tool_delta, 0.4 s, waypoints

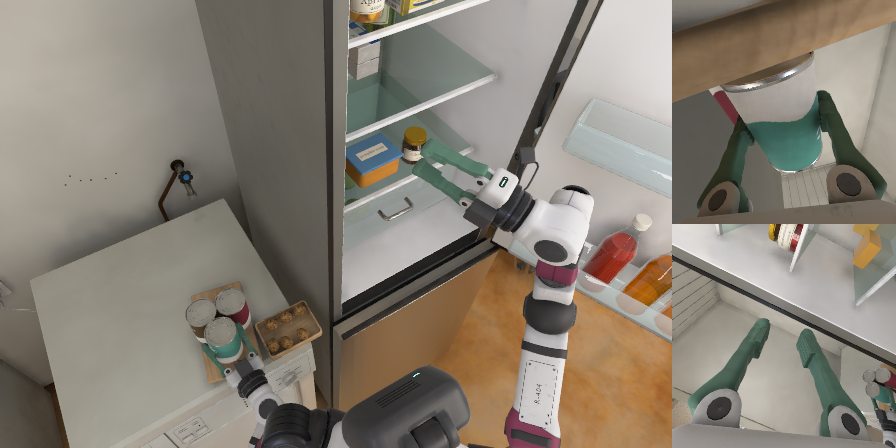R 139 482 490, -83 -19 53, -8 97 22, 36. L -271 1062 463, -61 -7 79, -79 0 -61, 74. Camera 1145, 0 79 61, 100 0 0

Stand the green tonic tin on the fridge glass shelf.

R501500498500500500500 L456497473451499503491
